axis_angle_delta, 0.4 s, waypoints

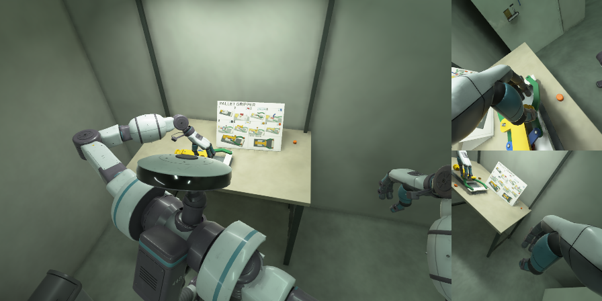R 528 -500 385, 0 1 -100, 81 59 0, 28, tips 22 33 153, 34 82 155, 9 82 154. L 566 370 104, 0 1 -100, -36 93 1, 36, tips 27 -28 154, 33 -85 154, 9 -85 154. Base. Camera -159 -375 1075, 58 46 -67, 58 -81 -6

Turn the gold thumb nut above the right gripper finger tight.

right position: 0.0 0.1 0.0; gripper: 2.9; thumb: 0.0 0.0 0.0; middle: 0.0 0.0 0.0
left position: 0.2 0.2 0.0; rotation: -0.22 -0.90 -0.38 0.4; gripper: 2.2; thumb: -1.0 -0.5 -0.2; index: 0.0 0.0 0.0; middle: 0.0 -0.1 0.0
base: 0.0 0.0 0.0
